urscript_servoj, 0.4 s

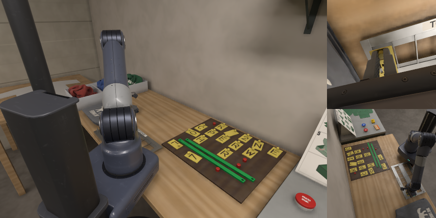R joints -37 55 79 0 46 62, 457 306 57, 0 0 -100, -41 -91 1, 11. Torso joints 549. Base. Camera -352 -372 625, 80 40 -45, 44 -90 -1
servoj([-0.6544, 0.9629, 1.3816, 0.0006, 0.8017, 1.0761])
rq_move(230)
set_torso([0.549])
set_base([0.000, 0.000, 0.0000])

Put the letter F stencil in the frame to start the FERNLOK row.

servoj([-0.6525, 0.9634, 1.3868, 0.0019, 0.7937, 1.0724])
rq_move(240)
set_base([0.000, 0.000, 0.0001])
